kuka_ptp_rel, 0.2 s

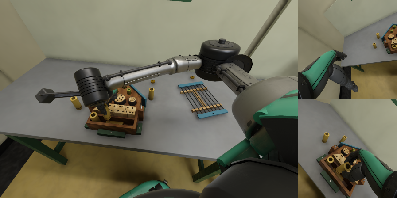R joints 88 33 -89 124 46 -98 102, 429 -34 143, 1 2 -100, 97 -25 0, 23, tips 15 28 125, 24 68 125, 6 66 125, -10 43 57, -22 41 52. L joints 107 85 -62 117 94 -91 24, 410 331 396, 0 0 -100, -99 16 0, 96, tips 15 12 123, 21 -106 124, 4 -106 125, -13 -107 122, -28 -104 102. Torso joints 273. Base. Head -28 43. Camera 114 -39 505, 58 -34 -74, -46 -88 4

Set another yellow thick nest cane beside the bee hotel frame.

R: PTP_REL {A1 3.23, A2 -2.74, A3 1.76, A4 -2.67, A5 3.91, A6 -1.26, A7 -0.89}
R: GRIP(8.4)
R: SET_thumb({thumb_x -1.0, thumb_y -2.8, thumb_z 0.3})
R: SET_index({index_x -0.3, index_y 1.5, index_z -0.1})
R: SET_middle({middle_x -0.3, middle_y 1.5, middle_z 0.5})
R: SET_ring({ring_x 0.1, ring_y -1.1, ring_z 1.0})
R: SET_little({little_x 0.7, little_y 0.1, little_z 0.9})
L: PTP_REL {A1 0.07, A2 -0.05, A3 0.07, A4 -0.18, A5 0.05, A6 -0.10, A7 -0.11}
SET_torso({t1 -0.9})
